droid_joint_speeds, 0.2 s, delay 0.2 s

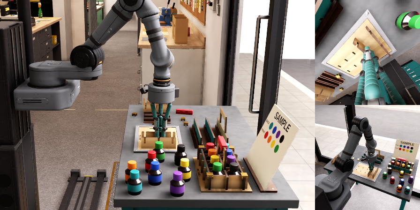R joints 2 12 32 129 -5 22 -20, 496 -77 43, -1 0 -100, 0 -100 0, 11. Torso joints 807. Base. Camera 442 -1533 620, 3 95 -30, 100 -2 2

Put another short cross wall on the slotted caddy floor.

[0.00, 0.00, 0.01, -0.02, 0.00, 0.01, -0.01, 1.00, 0.000, 0.000, 0.000, 0.00]
